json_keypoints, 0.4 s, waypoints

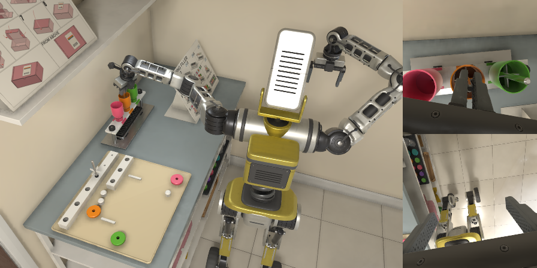R 366 -171 415, 0 0 -100, 0 -100 0, 110. L 318 743 219, 14 36 -92, 93 -38 0, 9. Base. Camera -911 76 1250, 70 15 -70, 23 -97 2
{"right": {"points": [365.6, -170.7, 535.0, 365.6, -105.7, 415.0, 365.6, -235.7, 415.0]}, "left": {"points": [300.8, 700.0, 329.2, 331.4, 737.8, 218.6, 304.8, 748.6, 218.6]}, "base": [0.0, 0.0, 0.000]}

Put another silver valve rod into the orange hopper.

{"right": {"points": [365.7, -170.7, 535.1, 365.6, -105.6, 415.1, 365.6, -235.6, 415.1]}, "left": {"points": [300.8, 700.2, 330.1, 339.3, 734.6, 219.4, 297.0, 751.7, 219.4]}, "base": [0.0, 0.1, 0.000]}
